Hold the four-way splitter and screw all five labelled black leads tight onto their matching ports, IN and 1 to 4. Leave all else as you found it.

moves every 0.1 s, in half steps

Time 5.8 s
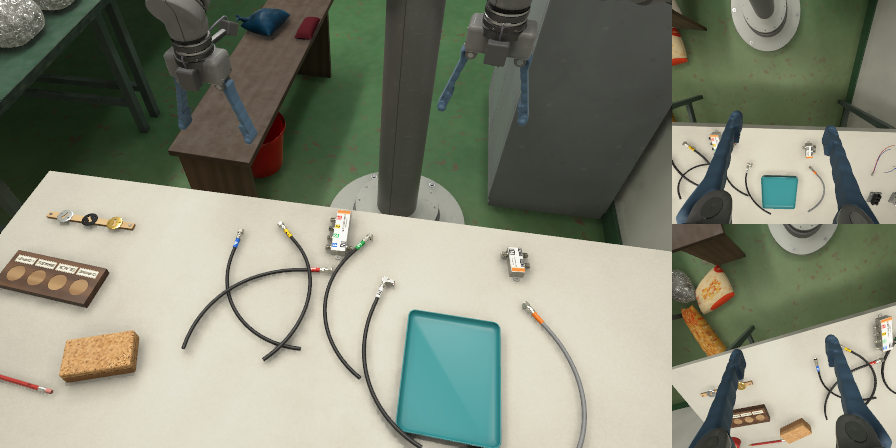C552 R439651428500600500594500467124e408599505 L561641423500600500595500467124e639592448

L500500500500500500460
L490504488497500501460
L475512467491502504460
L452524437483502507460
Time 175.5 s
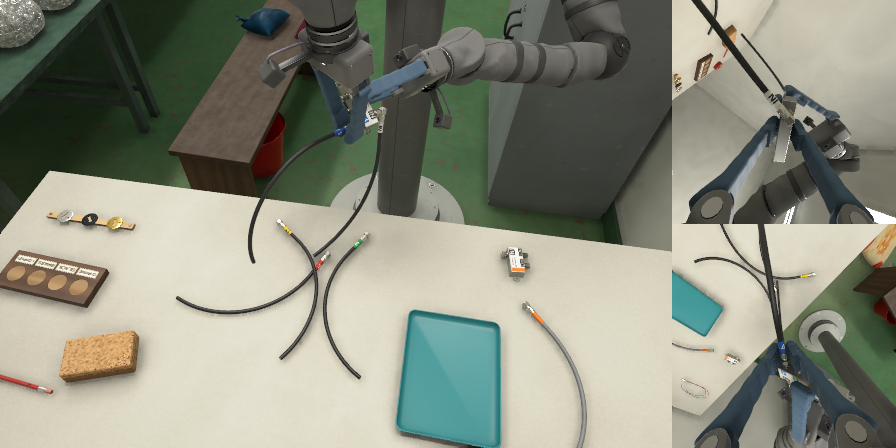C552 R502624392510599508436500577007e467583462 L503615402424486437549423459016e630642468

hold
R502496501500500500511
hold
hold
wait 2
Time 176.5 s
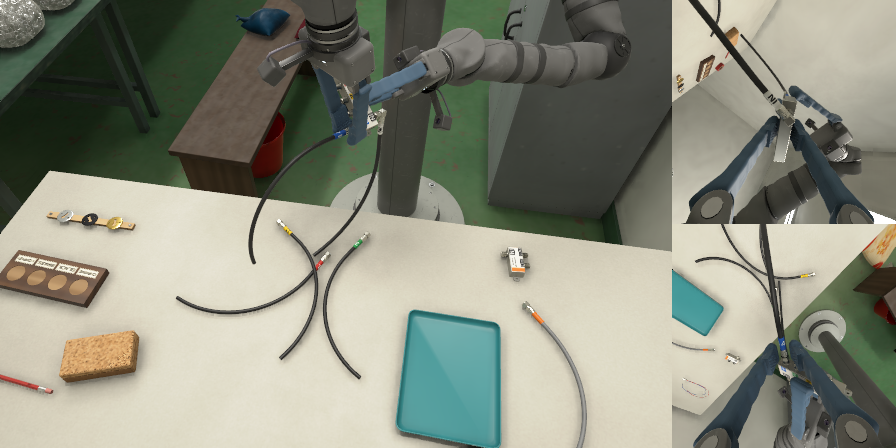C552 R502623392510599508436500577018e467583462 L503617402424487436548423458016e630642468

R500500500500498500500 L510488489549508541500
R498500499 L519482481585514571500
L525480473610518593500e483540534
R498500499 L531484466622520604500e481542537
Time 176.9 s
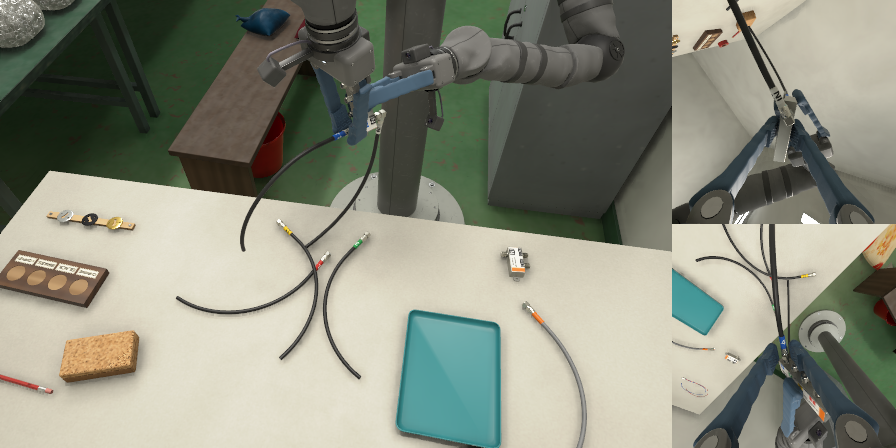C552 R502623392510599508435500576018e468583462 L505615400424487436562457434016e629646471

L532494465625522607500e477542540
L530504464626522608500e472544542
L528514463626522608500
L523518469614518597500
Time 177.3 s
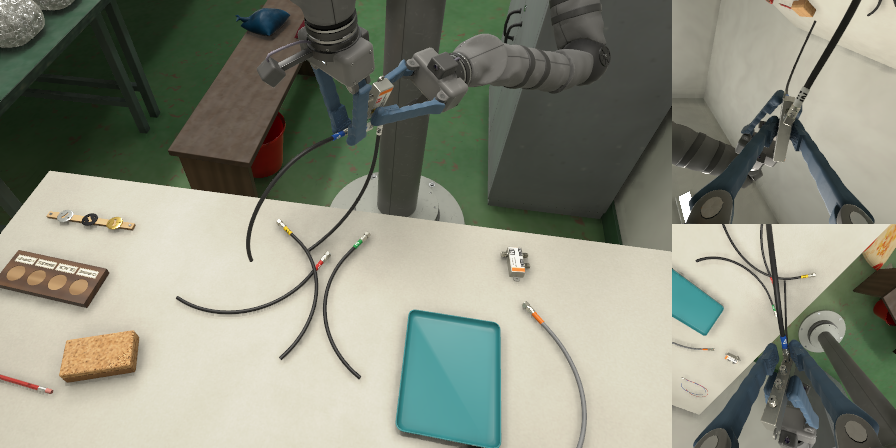C552 R501623392510599508435500576018e468583462 L509615394424487437554541427016e626652477

L515514479580512568500
hold
hold
hold
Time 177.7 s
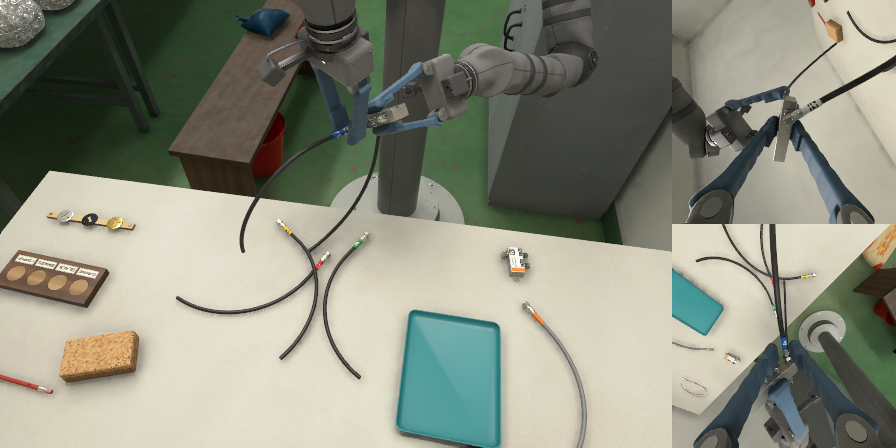C552 R502623392510599508435500576018e468583462 L511617392424487436533577445016e623656480

hold
hold
hold
R500500500500500500490
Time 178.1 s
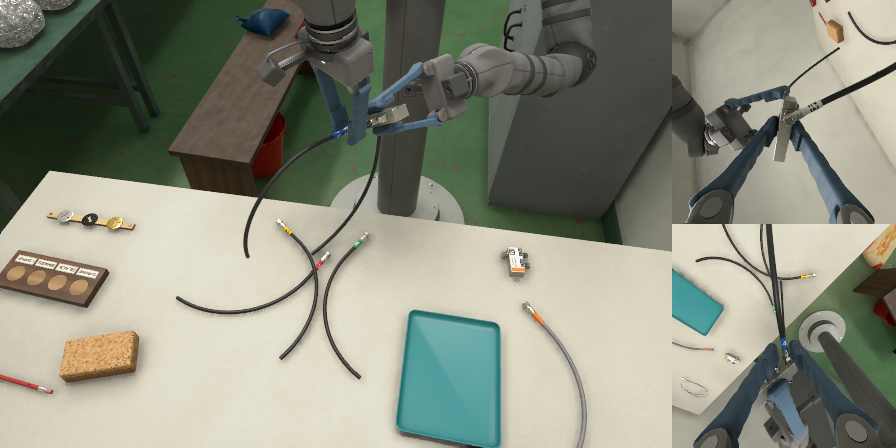C552 R501623392510599508435500576018e468583462 L511617392424487436533577445016e622656481

hold
hold
L499500502502502501500
hold
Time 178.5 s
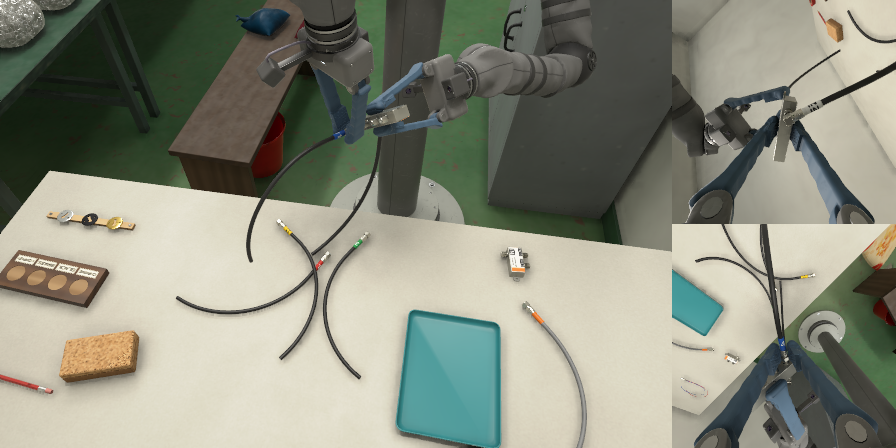C552 R501623392510599508435500576010e468583462 L511617391424487436533577445016e622656481

hold
R503500499500500500497 L498500504498500499500
R503500499500500500497 L492492512470496475500
R503500499500500500497 L485484521433490443500
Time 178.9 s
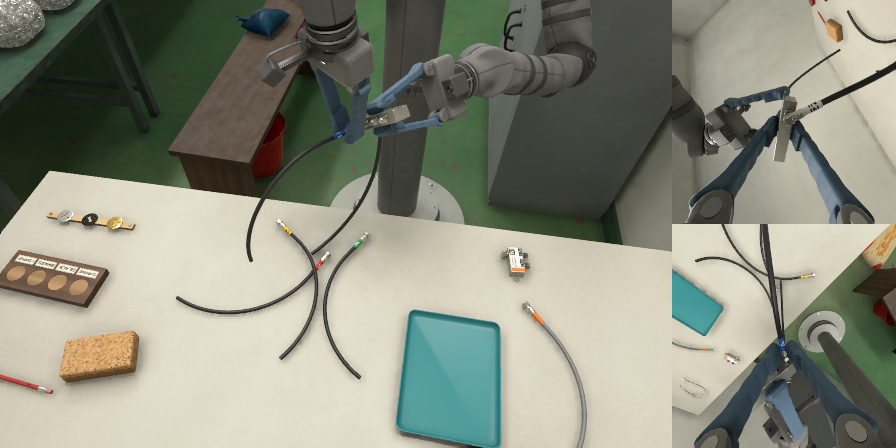C552 R501623392510599508435500576010e468583462 L511617391425487436535575444016e622656481

R502498501499500497497 L477480531400484415500
R503498499499500497497 L472482537383482399500
R503498499499500497497 L468492540375482393500
R503498499500500500497 L466502539372482391500
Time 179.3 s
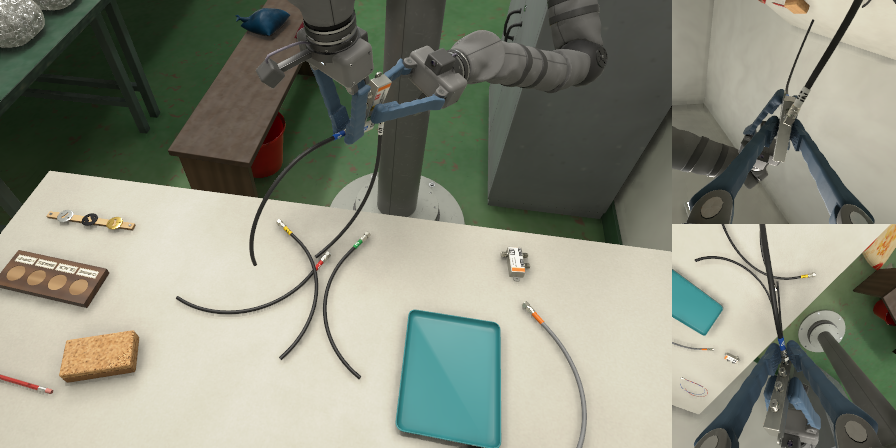C552 R501624392511599508435500576010e467583462 L508614396425487435563514424016e626651476

R503498499500502500497 L468512535372482391500e535442450
R503496499500502500497 L470520532374482392500e531438449
R503496499498500499497 L479520523402486416500e527446457
R503498499500500500497 L486514513439492448500
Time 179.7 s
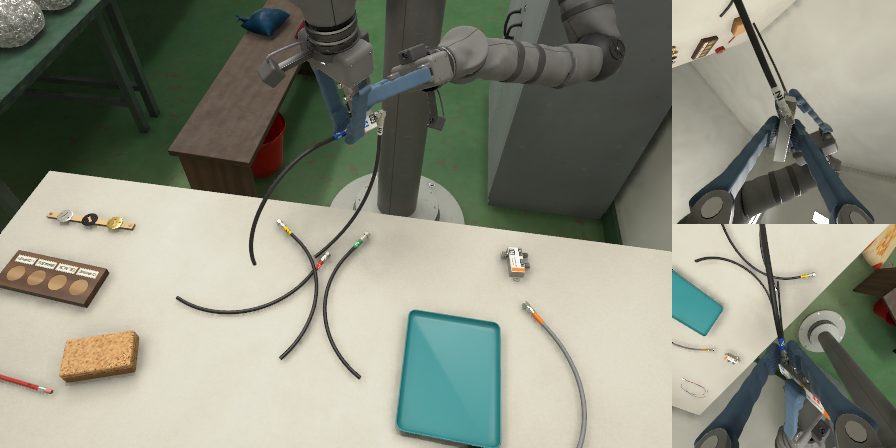C552 R502623392510599508435500576010e468583462 L503616401425487436555434449016e629644469

R500498500500500500497 L495506506
L497502501491500491500
R500498500500500500497
hold
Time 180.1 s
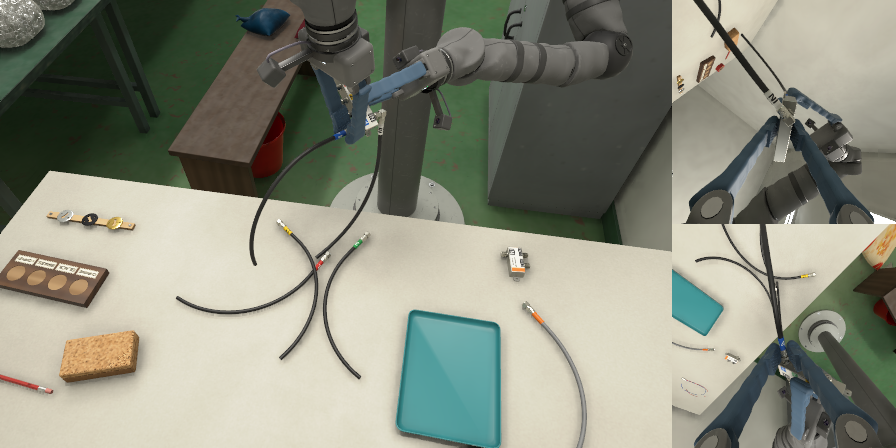C552 R502623392510599508435500576010e468583462 L503617402424487436548423458016e631641467

R500500500500500500508
hold
hold
hold
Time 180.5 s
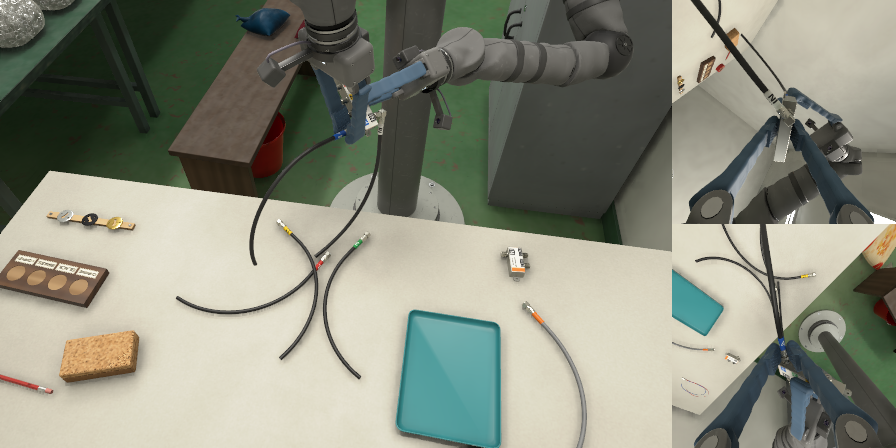C552 R502623392510599508435500576010e468583462 L503617402424487436548423458016e631641467

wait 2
L500498500
hold
L500498500501500503500
L505492494529506526500
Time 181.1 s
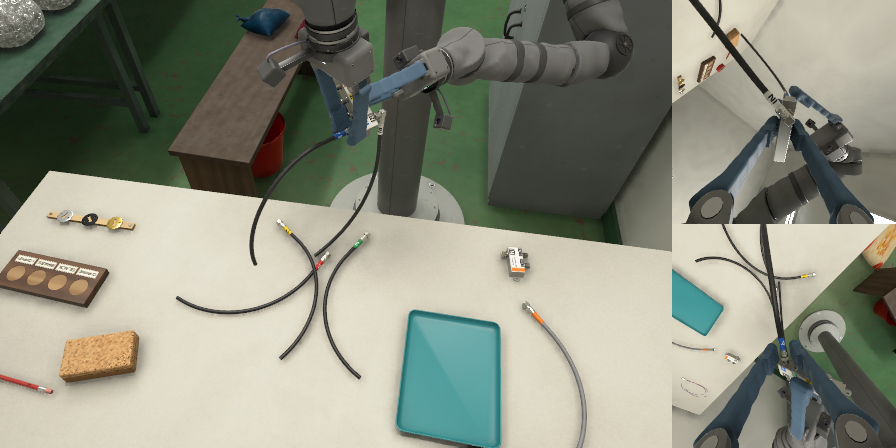C552 R502623392510599508435500576018e468583462 L503617402424487436548423458016e631641467

L514484487567512557500
L524480476601516584500
L529482470618520599500
L531490466624520605500
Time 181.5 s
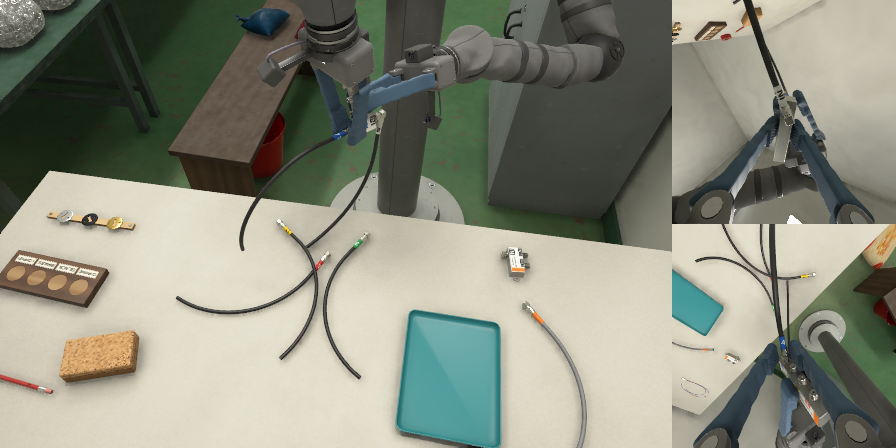C552 R502623392510599508435500576018e468583462 L505614399424488436563467430016e629646471

L532498465626520608500
L530508464626520608500
L526516466625520607500e471540539
L520518474596516584500e478528529
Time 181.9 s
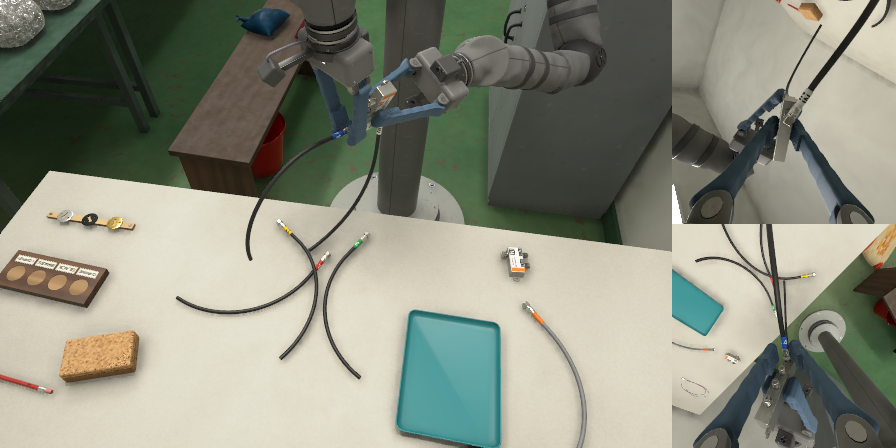C552 R502623392510599508435500576018e468583462 L510615394424488437550551430016e625653478

L510512485561510552500e486518518
L505504494
hold
hold
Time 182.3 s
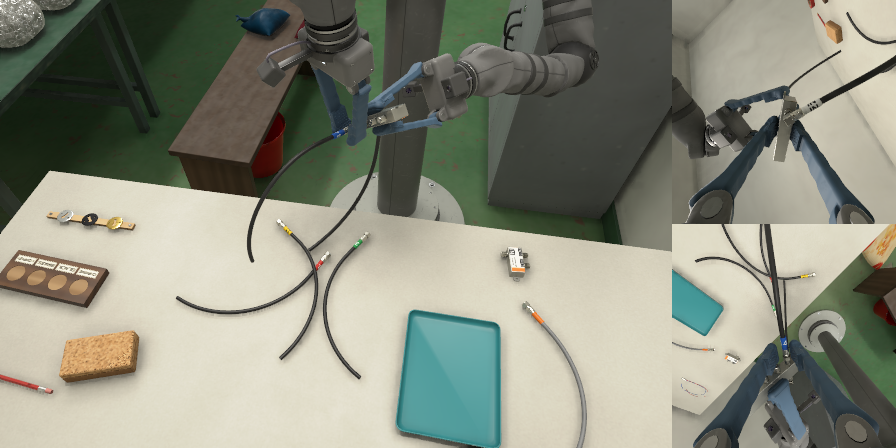C552 R502623392510599508435500576018e468583462 L511617392424487436533577445016e623655480

hold
hold
R500500500500500500489
hold
hold
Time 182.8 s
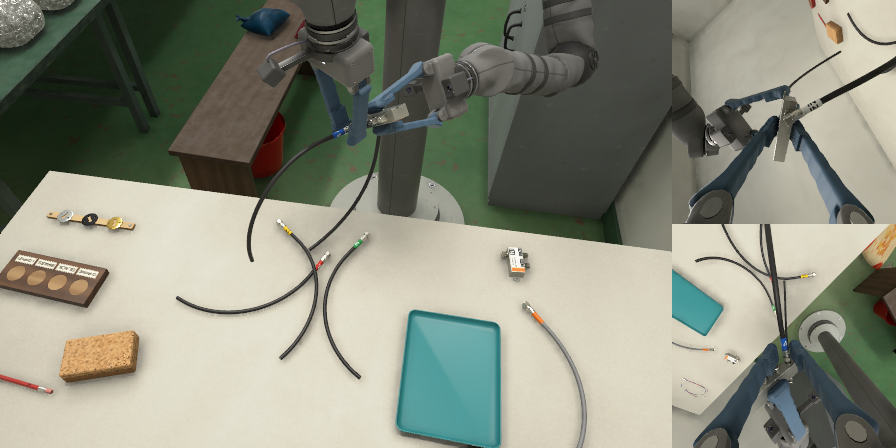C552 R502623392510599508435500576018e468583462 L511617392424487436533577445016e623655480

hold
L496500503
hold
R503498499500500500497
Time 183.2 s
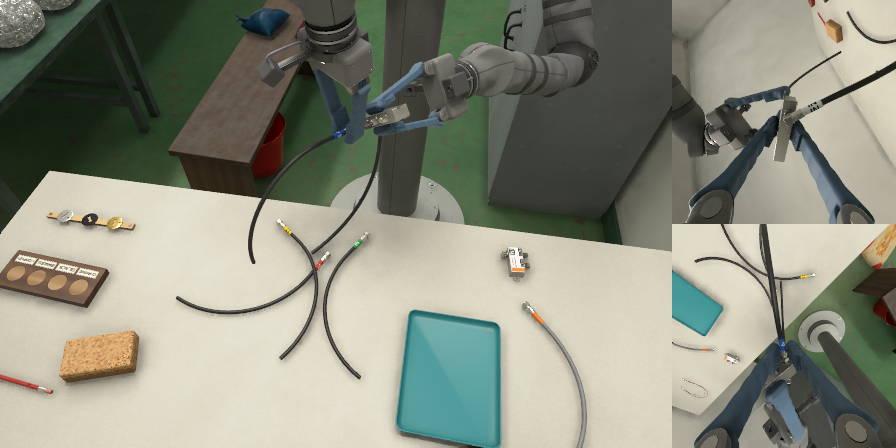C552 R501623392510599509435500576010e468583462 L511617391424487436533577445016e623655480

R503498499501500498497
R503498499501500498497 L496500503498500499500
R503498499498500499497 L492494512472496476500
R503498499498502499497 L485484519434490445500
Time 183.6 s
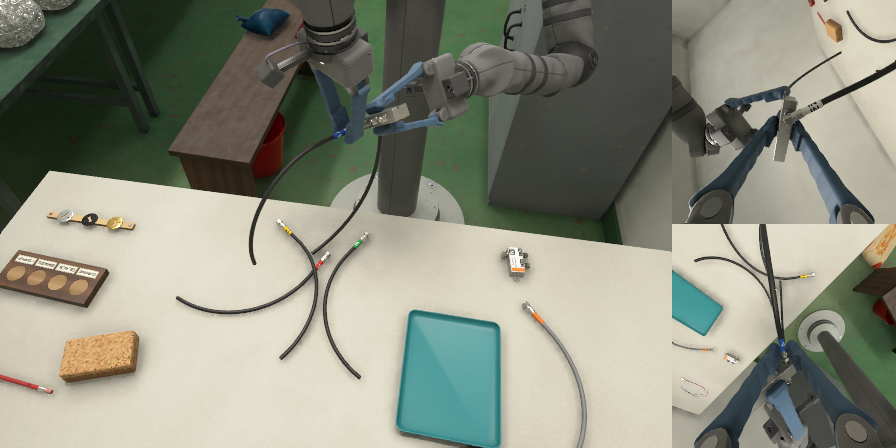C552 R501623392510599509435500576010e468583462 L511616391424487436535575444016e623655480

R503498499498502499497 L478482529401484417500
L471484535382482401500
R504498500 L469492538374480395500
L466502539372480391500
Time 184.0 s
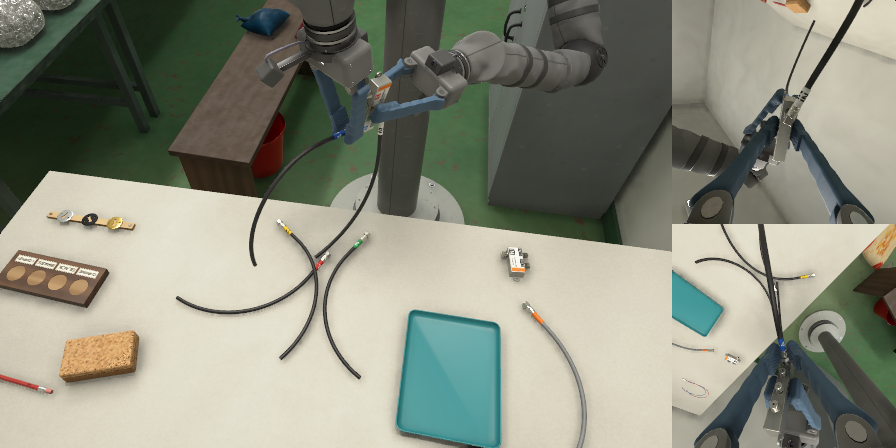C552 R501623392510599508436500577010e467583462 L508613396425487435563514424016e626651476

L467514537370480390500e532444451
L468522531374480392500
L477522522400486415500
R502498501501500498497 L486516513438492446500
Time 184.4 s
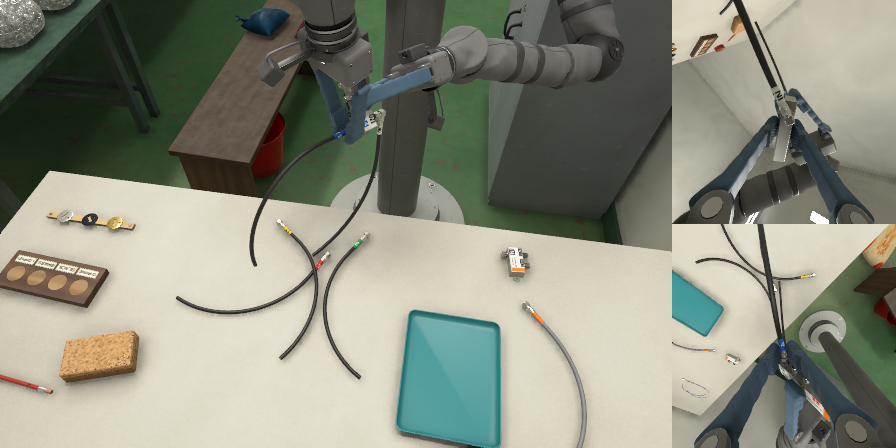C552 R501623392510599508436500577010e467583462 L503615401425486436556436448016e629644470

R502498501501500498497
hold
hold
L498500499498500499500
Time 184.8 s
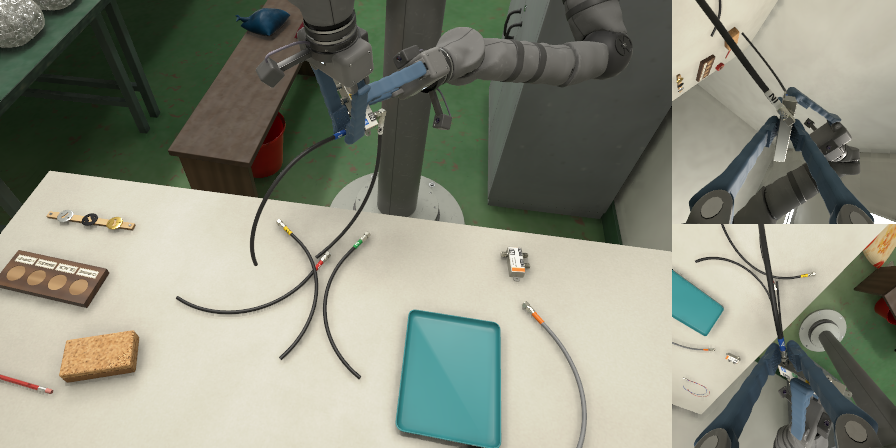C552 R501623392511599508436501577010e467583462 L503616402424487436549424458016e630642468

hold
hold
hold
R502498501500500500510
R502500501500500500508
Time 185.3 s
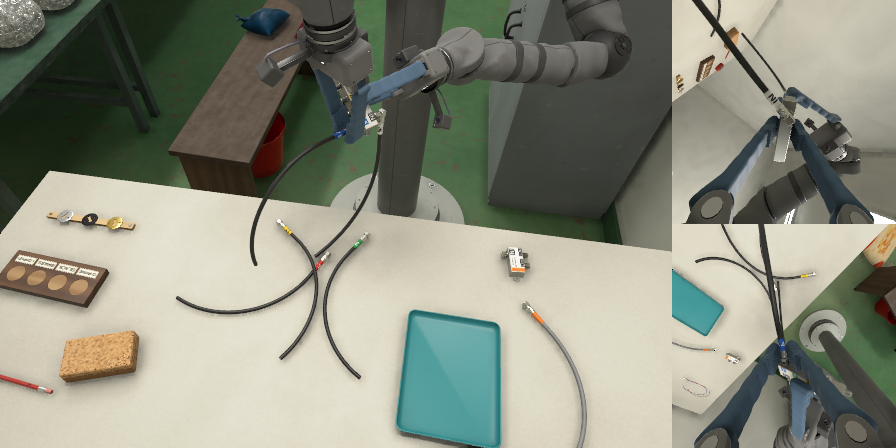C552 R501623392511599508436501577010e467583462 L503616402424487436549423458016e630642468

hold
R500500500
hold
hold
L502496496514502512500
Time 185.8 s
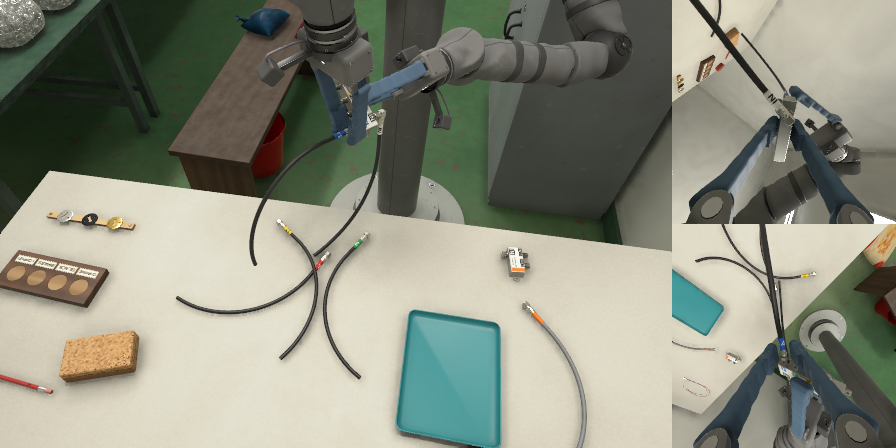C552 R502623392511599508436501577018e467583462 L503617402424487436549424458016e630642468

R500498500502500501500 L510486489549508541500
R498498499 L518480482584514573500
L527480474611518595500
L530486468621520605500
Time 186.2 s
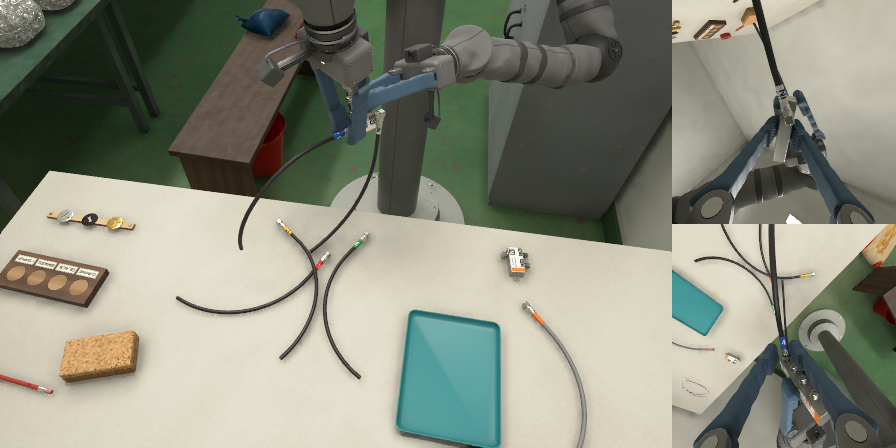C552 R501623392511599509436500577018e468582462 L505614399424487436564467430016e629646471

L533494463626520608500
L533504463626520608500
L529514465626520610500e468544544
L525518470611518598500e469538538
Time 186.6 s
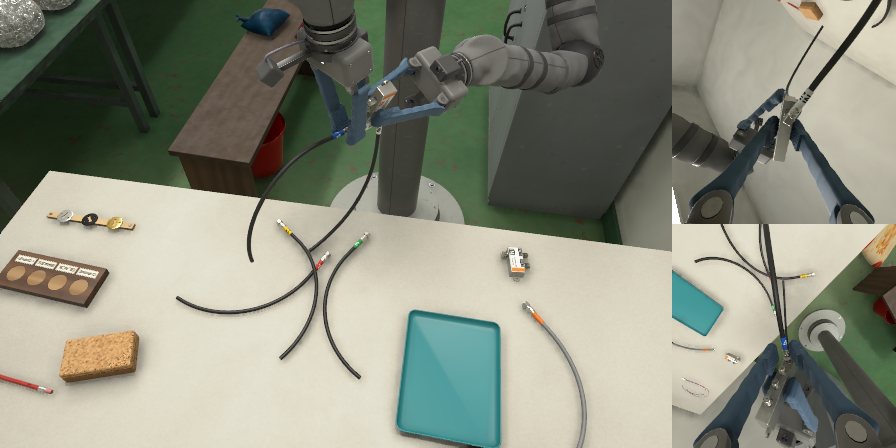C552 R501623392511599509436500577018e468582462 L510615394424487436550552431016e624653478

L515516479579512570500e477526527
Le485516517
hold
hold
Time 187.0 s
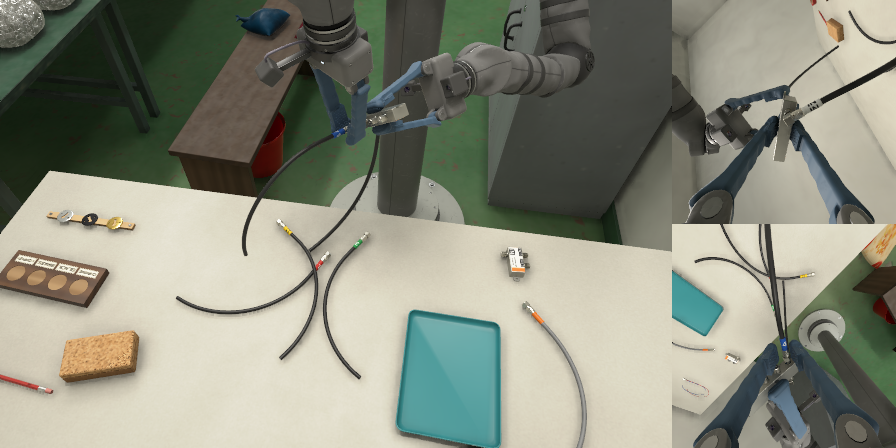C552 R501623392511599509436500577018e468582462 L511616392425487435533578446016e621656481

hold
hold
hold
R500500500500500500489
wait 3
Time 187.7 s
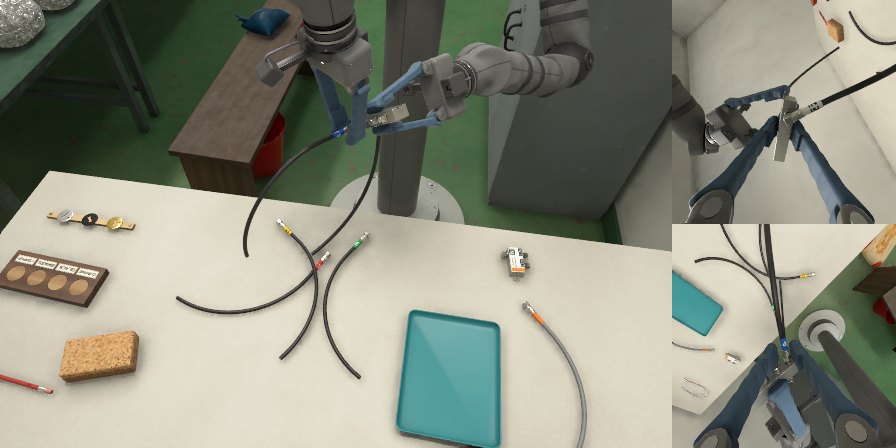C552 R501623392510599509436500577018e468582462 L511617392425487435533578446016e621657481

hold
hold
L496500503502502501500
hold
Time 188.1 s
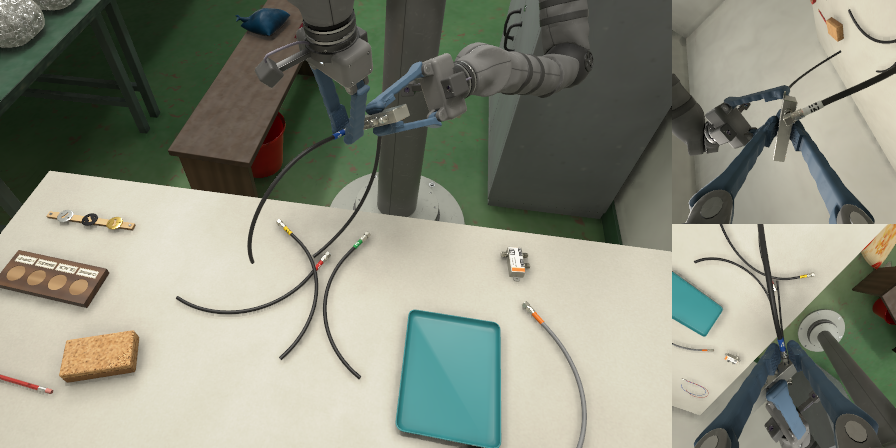C552 R501623392510599509436500577011e468582462 L511617391425487435533578446016e621657481

R503498499500500500495
hold
L498498504498502499500
L492492512471498474500
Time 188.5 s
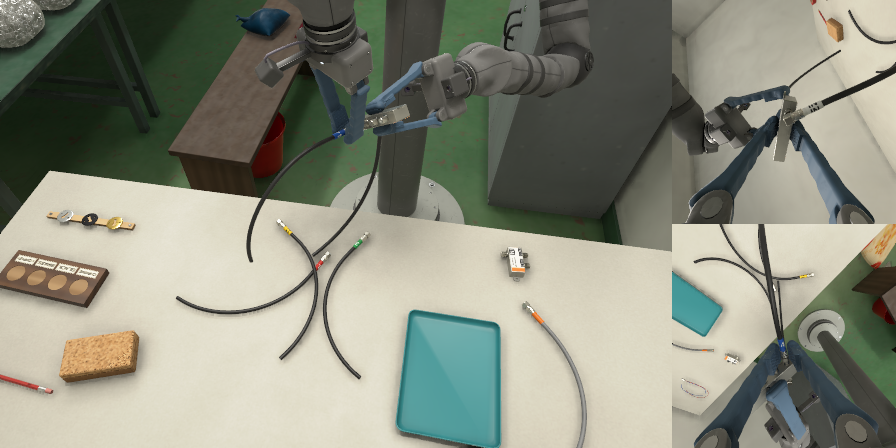C552 R501623392510599509436499577011e468582462 L511616391425487435533577446016e621657481

L485484521434492441500
L477482531400486415500
R503500499500500500504 L472482537382484401500
L470490541374482395500
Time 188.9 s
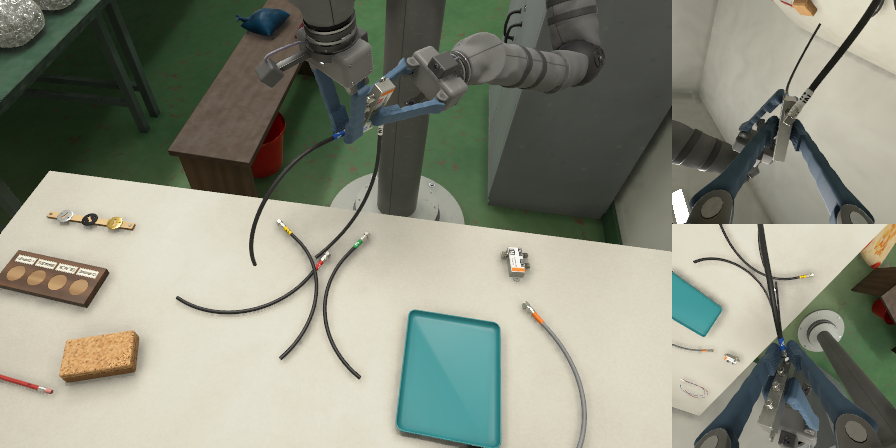C552 R501623392510599509436499577010e468582462 L508614395425487435561525425016e624653477

L468500540372482391500
L467510537372482391500
L469518534375482393500
R502498501 L478518525404486416500
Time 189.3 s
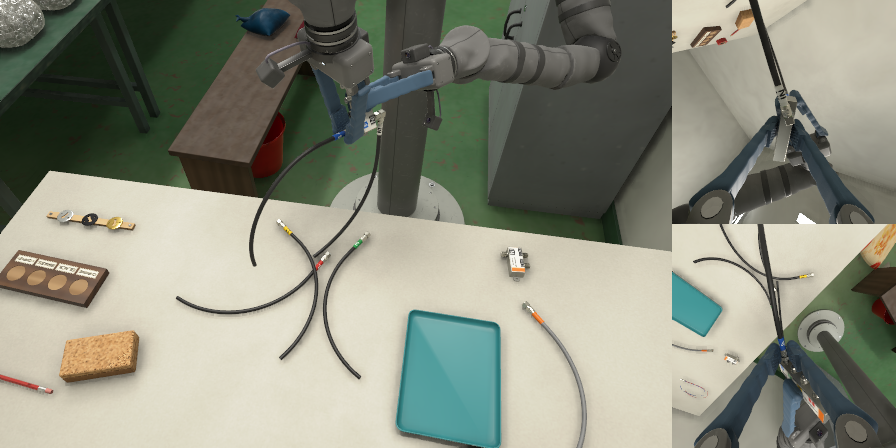C552 R501623392510599509436499577010e469582462 L504615401425487436559442444016e628646471

R502498501 L488512514440494446500
Le514472478
hold
hold
